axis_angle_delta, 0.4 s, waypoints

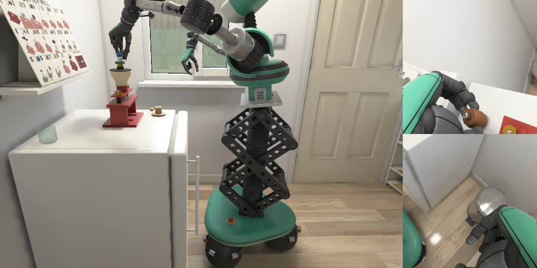R 373 -271 1010, -48 1 -88, 79 43 -43, 17, tips 15 24 124, 15 70 125, 7 43 74, -10 41 66, -21 39 60. L 597 204 1135, 2 7 -100, -87 50 2, 18, tips 15 -29 124, 24 -64 125, 6 -61 125, -10 -43 56, -22 -42 51. Base. Camera 56 1368 1219, 15 -93 -35, -99 -16 2

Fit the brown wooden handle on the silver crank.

right position: 0.1 0.1 0.1; rotation: -0.82 -0.38 -0.43 0.2; gripper: 1.7; thumb: 0.0 0.0 0.0; index: -0.1 0.0 0.0; middle: 0.0 0.0 0.0; ring: 0.0 0.0 0.0; little: 0.0 0.0 0.0
left position: 0.0 -0.1 -0.1; rotation: -0.52 -0.85 0.06 0.5; gripper: 2.1; thumb: 0.0 0.1 0.0; index: 0.0 -0.2 0.0; middle: 0.0 -0.2 0.0; ring: 0.0 0.0 0.0; little: 0.0 0.0 0.0
base: 0.0 0.0 0.0
